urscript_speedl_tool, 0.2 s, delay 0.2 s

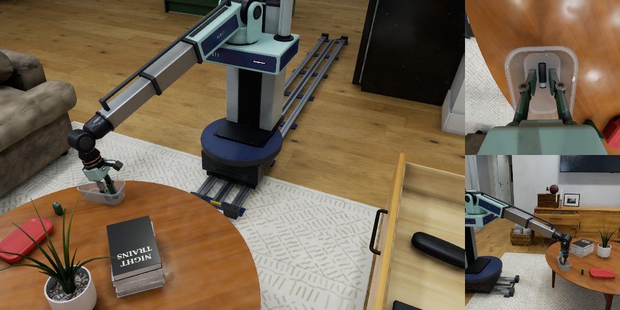R -434 911 1015, 25 97 -6, -21 0 -98, 23. Camera 1333, 0 59 81, 100 -1 0

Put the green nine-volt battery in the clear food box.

speedl(in_tool([0.037, 0.009, -0.173, 0.04, -0.04, -0.17]), a=5)
rq_move(194)
